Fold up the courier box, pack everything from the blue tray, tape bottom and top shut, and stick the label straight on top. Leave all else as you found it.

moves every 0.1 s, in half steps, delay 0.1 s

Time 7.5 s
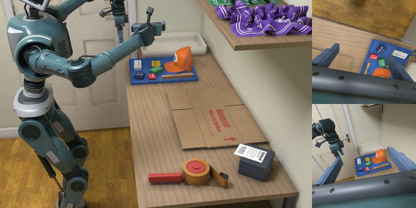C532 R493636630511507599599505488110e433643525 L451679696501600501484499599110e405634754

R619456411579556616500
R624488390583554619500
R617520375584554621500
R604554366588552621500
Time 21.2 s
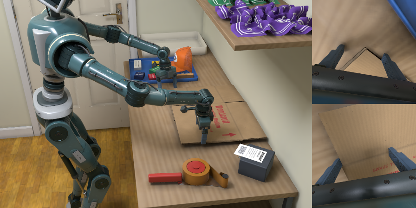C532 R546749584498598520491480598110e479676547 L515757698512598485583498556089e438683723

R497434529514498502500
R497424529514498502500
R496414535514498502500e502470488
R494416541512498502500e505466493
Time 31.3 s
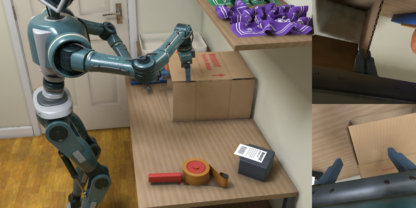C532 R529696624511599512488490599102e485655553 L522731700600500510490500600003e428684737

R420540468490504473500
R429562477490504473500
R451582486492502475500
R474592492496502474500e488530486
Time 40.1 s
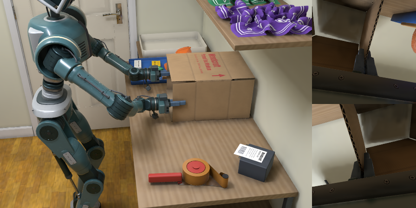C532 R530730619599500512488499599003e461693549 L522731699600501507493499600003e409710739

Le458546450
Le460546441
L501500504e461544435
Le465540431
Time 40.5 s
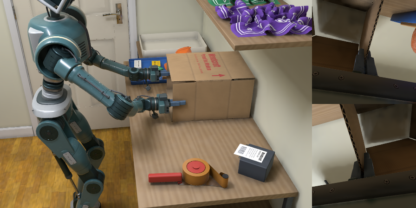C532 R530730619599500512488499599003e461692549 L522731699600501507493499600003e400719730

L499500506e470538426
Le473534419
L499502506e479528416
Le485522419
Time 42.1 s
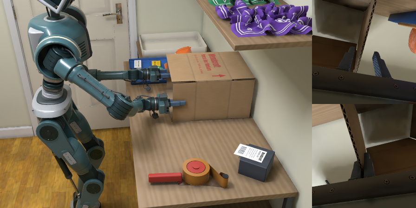C532 R531730619599500511489498599003e461693549 L522731700600500509491499600048e391731699

L502498498500500500540
L500500500500500500539
L500500500
hold
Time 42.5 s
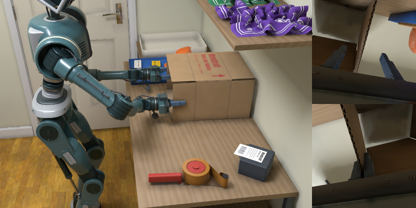C532 R531730619599500511489498599003e461693549 L522731700600500509491499600084e391730700

hold
hold
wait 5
L500498500
hold
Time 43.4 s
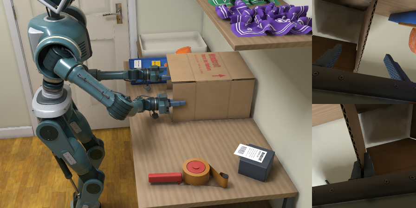C532 R531730619599500511489498599003e461693549 L522731700600500509491499600100e391730699

hold
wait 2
L500500500
L500498500500500498500
L500496498e498500500
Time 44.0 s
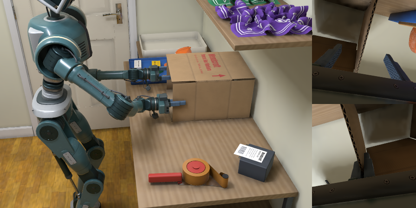C532 R531730619599500511489498599003e461693549 L522730700600500509491499600100e391730700

L499494496499502496500e499500506
L500490498e499500506
L499490496499502496500e500500500
L501488494501502494500e500500500
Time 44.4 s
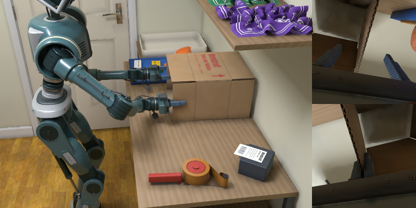C532 R531730619599500511489498599003e461693549 L522728699600497508492500600100e391730700

L501488492501504494500e500500500
L501488492501506494500e500500500
L501488492501506494500e500500498
L500490488499506494500e500500498
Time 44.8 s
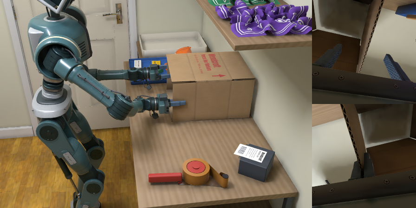C532 R531730619599500511489498599003e461693549 L522726697600492505495499600100e391730700

L500490486499506494500e500500500
L499492484499508496500e500500500
L499494484502508498500e500500500
L499496484502508500500e500500502
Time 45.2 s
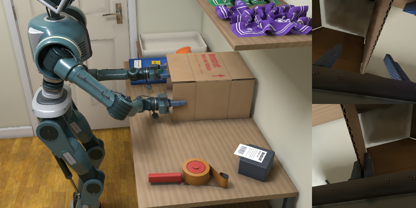C532 R531730619599500511489498599003e461693549 L522724694599489500500499600100e391731700

L501500484500508500500e500500502
L501504484500508502500
L500506486501508504500
L500508488501506504500
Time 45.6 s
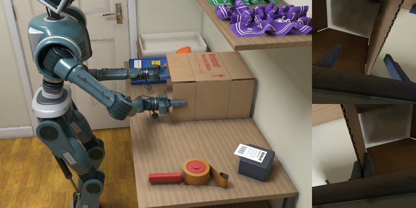C532 R531730619599500511489498599003e461693549 L522725691599491494506499600100e391731700

L501510494501504506500
L501514496501504508500e500500498
L500514498499502508500e501498504
L500514502499498508500e501498506
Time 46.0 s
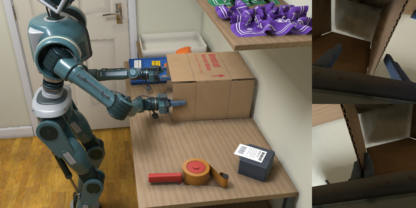C532 R531730619599500511489498599003e461693549 L522727690599495491509498600100e391730700

L501514506499496508500
L502514510501494508500
L502512512501494506500e500500500
L500508512501494506500e501500504
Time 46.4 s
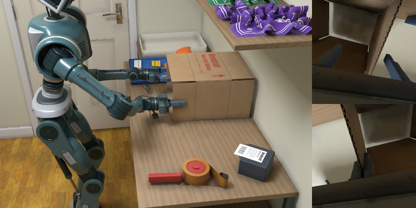C532 R531730619599500511489498599003e461693549 L522730691600500494506499600100e391730699

L501506516501492504500e501500504
L501504516498490502500e500500500
L501502516498490500500
L501500516500492500500e500500500
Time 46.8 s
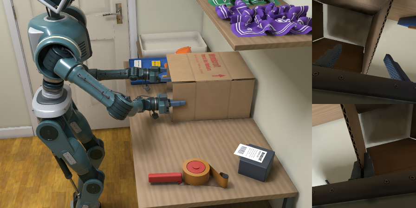C532 R531730619599500511489498599003e461693549 L522731694600503499501499600100e391730700

L499500516500492500500e501500504
L499496516500492498500e501500504
L500494512500492498500
L500496510500494498500e500500500
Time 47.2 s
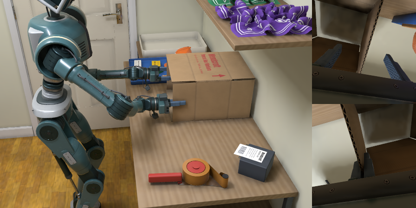C532 R530730619599500511489498599003e461693549 L522730698600502506494499600100e391730699

L500496510500496498500e500500502
L499496508500496498500e500500502
L501496506500496498500
hold
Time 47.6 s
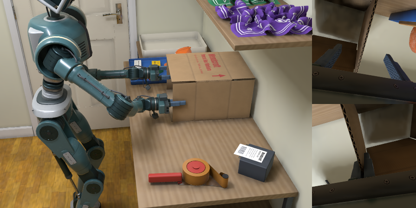C532 R531730619599500511489498599003e461693549 L522729699600501509491499600100e391730700

L500498502
hold
hold
hold
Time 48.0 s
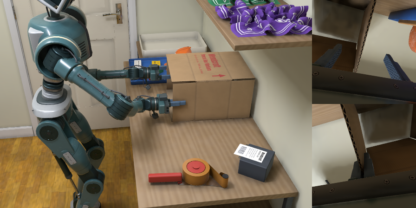C532 R531730619599500511489498599003e461693549 L522729700600500509491499600100e391730699

L500500500500500500460
L500500500500500500460
L500500500500500500460
L500502500500500500460
L500502500500500500460
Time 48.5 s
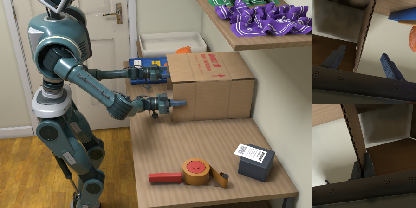C532 R531730619599500511489498599003e461693549 L522729700600500509491499600074e391731699

L500500500500500500460
L500500500500500500460
L500500500500500500460
L500500500500500500460
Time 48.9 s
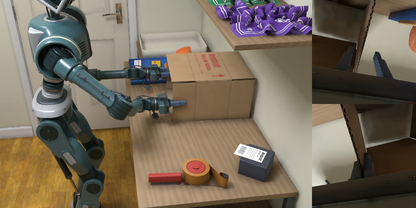C532 R531730619599500511489498599003e461693549 L522729700600500509491499600043e391731699

L500500500500500500466
hold
hold
hold
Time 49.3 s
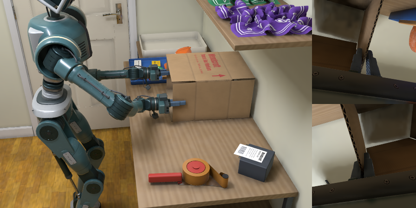C532 R530730619599500511489499599003e461693549 L522729699600500508492499600006e391731699

hold
hold
hold
Le503500504
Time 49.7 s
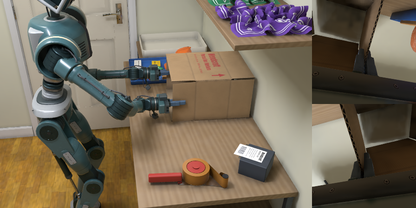C532 R530730620599500512488499599003e461693549 L522729699600500507493499600003e391730700

L501500508e503496520
Le506494536
L501498508e510490549
Le513486559
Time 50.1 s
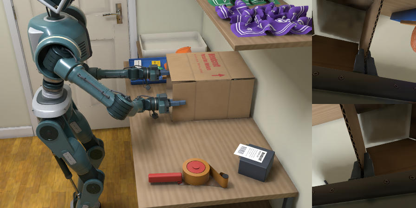C532 R530730620599500512488499599003e461693549 L522729699600500507493499600003e392729708

L501498506e518480564
Le523476565
L503496506500496498500e527472567
Le530468564
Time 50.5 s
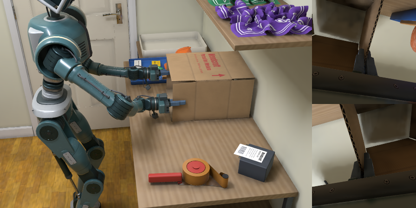C532 R530730620599500512488499599003e461692549 L522729699600501508492499600003e394726718

L503496506e534464559
L501496504e535462555
Le536460551
Le538460547
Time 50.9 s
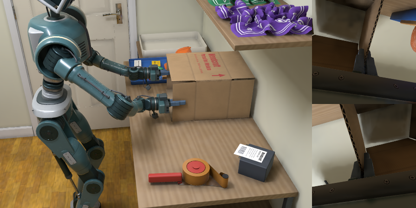C532 R530730620599500512488499599003e461693549 L522730699600501509492499600003e403717733

L503496504e539458540
Le540456536
L503496504498500498500e542456532
Le541458528
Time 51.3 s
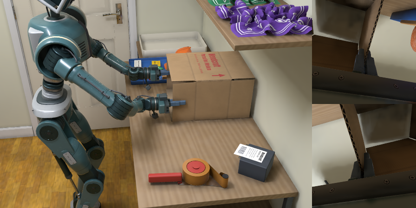C532 R530730619599500512488499599003e461692549 L522730699600501509491499600003e409710739

L500496502e542458522
Le543456517
Le543458513
L502498502e542460510
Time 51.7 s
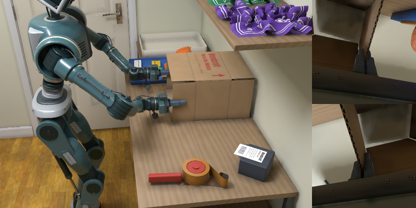C532 R530730619599500512488499599003e461693549 L522730699600501509491499600003e418701744

Le541460506
L502498500e543458501
Le542458497
Le542460495
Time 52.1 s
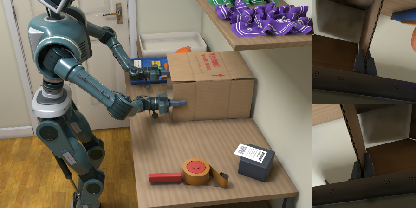C532 R530730619599500512488499599003e461692549 L522729700600501509491499600003e428690745

L500498500e541460493
R487474492493500505500 L487470494493498505500e524454508
R469436483482500515500 L472430486484498513500e497444531
R461406474471496523500 L462402478473494521500e484444537
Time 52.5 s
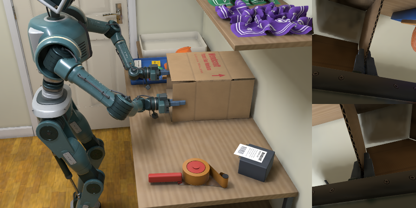C532 R529727618599504511489502599003e461688544 L520726699599505509491502600003e433680748

R462400467461492524500 L463396471463490522500e486452528
R467402461457490525500 L468398467457488523500e497456517
R471404456455490525500 L472398464455486523500e506458509
R476406451456486527500 L477400459457482525500e525456494
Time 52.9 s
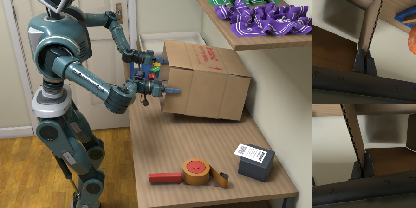C532 R522710613596524513482522596003e461674534 L513708693597524510484522596003e431672752

R485408444458480531500 L485404454460478529500
R494412436459478533500 L494408448463474532500
R497412430461476535500 L499408443463472534500e570458440
R496416426463476534500 L501412441465470536500e571442434
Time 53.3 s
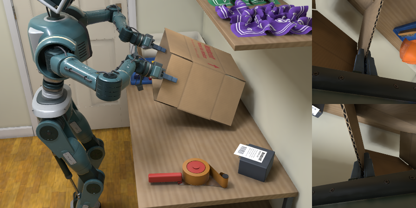C532 R519692602585550514462542582003e455653521 L509689682587549510466543584003e439662748

R495418420465478534500 L500416437467470538500
R490430410475484534500 L495428428476476540500
R486444399486492537500 L489442417488484542500
R482460400496500537500 L487454415499494543500e545426404
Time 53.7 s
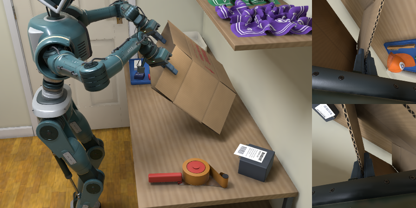C532 R517675585562577511436542565003e443640513 L507671665565575508440546566003e456650728

R481470408502510538500 L487464419503504542500e527410415
R484476428508524537500 L488474437509518541500e513424431
R489482445512536535500 L491484453514532540500e508444438
R491490455512544535500 L494492464516542538500e508466446
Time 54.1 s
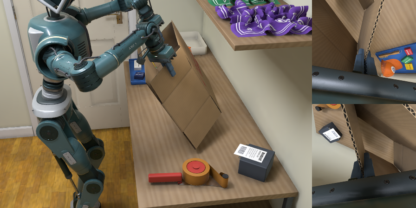C532 R513670570541591509433523570003e440639512 L504664650544590506434527570003e459637715

R493494459512548535500 L497496466514546536500e506472446
R496500462509550533500e514484514 L499502468512548535500e506480446
R499504468505550532500 L501508469507550533500e508496448
R499506470501552532500 L504512471503552534500e510504446
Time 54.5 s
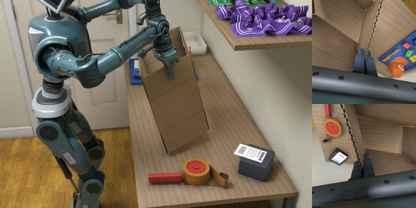C532 R511669561516598507460500592003e444635515 L503663641518598505460503592003e461630702

R500510474501552532500 L506516473503552532500e507498440
R501508482501536522500 L505512479501538522500e501496457
R501502492501516508500
hold
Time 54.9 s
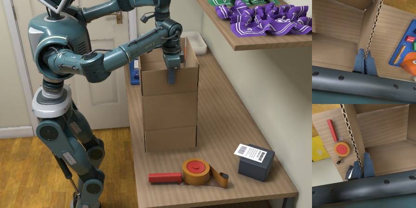C532 R512671556499600505489495599003e447634518 L504666637500600504489496599003e462630694

R498496502
L500500500500500500500
R500506500 L500508498
R500516500 L500518500
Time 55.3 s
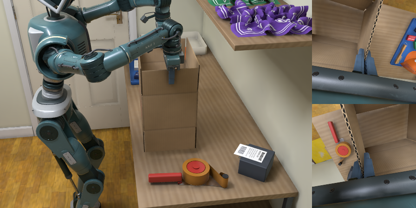C532 R511671556499600505491495599003e447634518 L504666637500600504490496599003e462630693

R500524502 L500526500
R500528500 L500528500
R500520500 L500520500
R500510502504500499500
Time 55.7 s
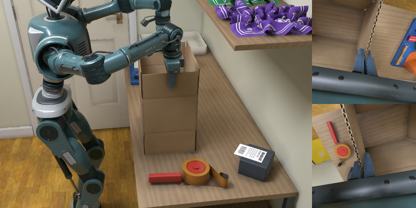C532 R511675556499600505490495599003e447636517 L504670637499600504490496599003e463632694

hold
hold
R501506506502500500540 L501514504502500500540
R501506506502500500540 L501514504502500500540
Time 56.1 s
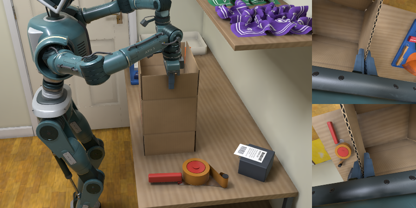C532 R511676555499600505490495599003e447636517 L504670636500600503490497599003e463633694

R501504504502500500540 L503512504502500500540
R500498500502500500540 L502500502500500500540
R500498498502500500540 L498498498500502500540
R500500500500500500540 L500500500500500500540
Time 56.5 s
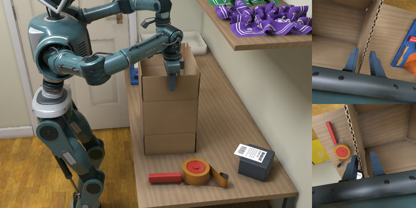C532 R511676556499600506490494599038e447637517 L504672637499600504490496599036e463633695

R500502500500500500540 L500500500500500500540
R500500500500500500540 L500500500
R500500500500500500540
R500500500500500500540
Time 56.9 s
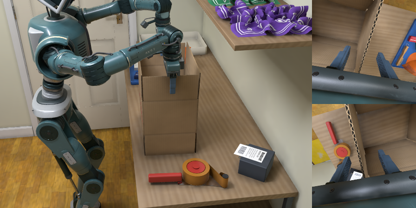C532 R511676556499600506490494599074e447637517 L504672637499600504490496599072e463634695

hold
R500500500
hold
hold
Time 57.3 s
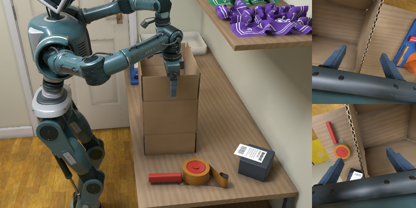C532 R511676556499600506490494599109e447637517 L504672637499600504490496599080e463634695

hold
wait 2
L500480500
L502452500
L502434500e485454484
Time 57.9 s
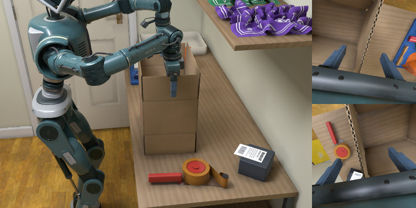C532 R511676556499600506490494599109e447637517 L504670637499600504490496599080e463633694

L500432500e481446483
R501494506 L498450511496520490500
R500486512498500500500 L498476525491546479500
R501482518 L498494537488564474500
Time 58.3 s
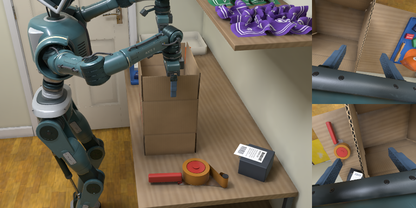C532 R511676557499600506490494599109e448636518 L504657638504600502500498600080e459624698

R501480518496500499500 L496498537485568472500
R501482516 L493498533485568470500e481518598
R501482516 L493498530485566470500
R501480518498500500500 L494504523483566472500
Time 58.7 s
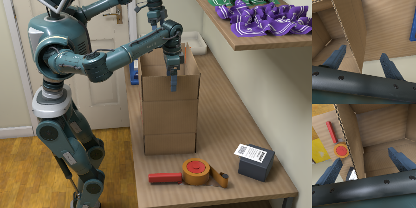C532 R512672560500600504490496599109e449634519 L503657644520597489542502591080e457627713

R501480518 L498512514478566477500e487564571
R501482518496498501500 L501518508475568480500
R501482516 L500522502473568480500
R501482516498500498500 L499536494471566482500
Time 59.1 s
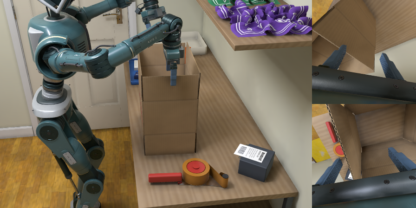C532 R512668564499600501489498599109e451632523 L502659648525588460583502555080e453642731

R501482516498500498500 L500552486469564485500
R500486512 L502544488476546490500
R501494506 L501520494489522494500
L500502498498506498500
